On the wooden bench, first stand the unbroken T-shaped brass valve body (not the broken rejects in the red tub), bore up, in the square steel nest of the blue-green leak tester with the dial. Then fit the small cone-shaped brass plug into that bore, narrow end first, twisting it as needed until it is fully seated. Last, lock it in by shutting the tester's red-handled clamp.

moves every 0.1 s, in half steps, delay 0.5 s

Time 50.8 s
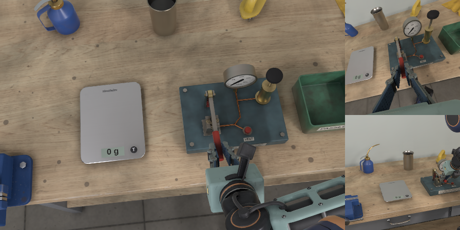C570 R520688301494576565600500509015e609624277

hold
hold
R501492498500500500510
R501478496
R500456492
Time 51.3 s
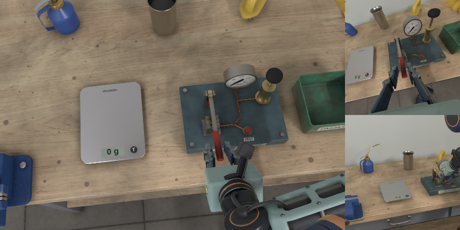C570 R520689301494577564600500509029e609624277

R502430489
R503422487
R501432487e495492495
R500450492
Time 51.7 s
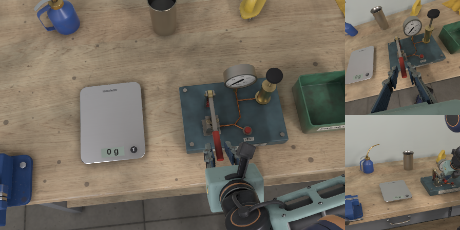C570 R520687301494577564600500509034e609625277

R499470496
R500486498
hold
hold
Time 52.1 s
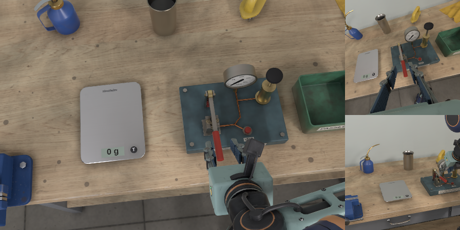C570 R520675298494577564600501509039e610624275

hold
hold
hold
hold
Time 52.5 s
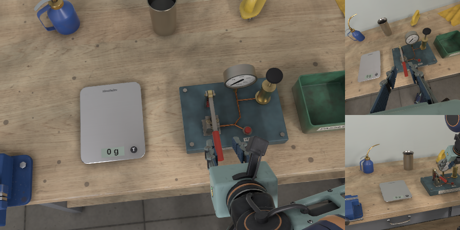C570 R520667297494577564600500509039e609623274

hold
hold
hold
hold
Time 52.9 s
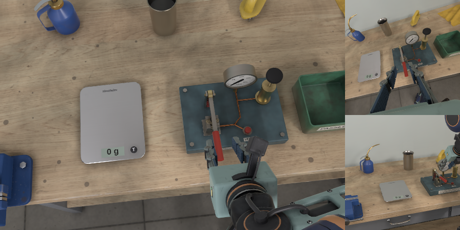C570 R520667297494577564600500509039e609622274

hold
hold
hold
hold
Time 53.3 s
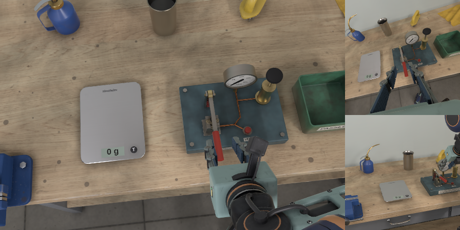C570 R520667297494577564600500509039e609622274

done
